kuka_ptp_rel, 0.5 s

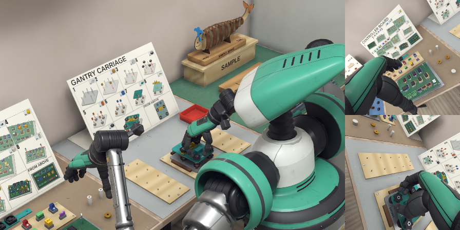R joints 128 59 -129 131 70 -40 39, 427 -113 922, -1 -2 -100, 76 65 -2, 27, tips 15 26 124, 24 68 125, 7 68 125, -10 40 66, -22 39 60. L joints -12 73 61 130 85 -99 25, 362 380 1116, 0 0 -100, -100 0 0, 96, tips 15 12 123, 21 -106 124, 4 -106 125, -13 -107 122, -28 -104 102. Torso joints 235. Base. Camera -591 1088 2065, 58 -61 -53, -73 -68 -1

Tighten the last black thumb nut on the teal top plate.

R: PTP_REL {A1 -8.58, A2 1.81, A3 8.42, A4 -7.76, A5 26.60, A6 -0.10, A7 -46.00}
R: GRIP(27.5)
L: PTP_REL {A1 -0.18, A2 -0.33, A3 -0.12, A4 0.19, A5 -0.25, A6 0.09, A7 -0.10}
SET_torso({t1 1.7})
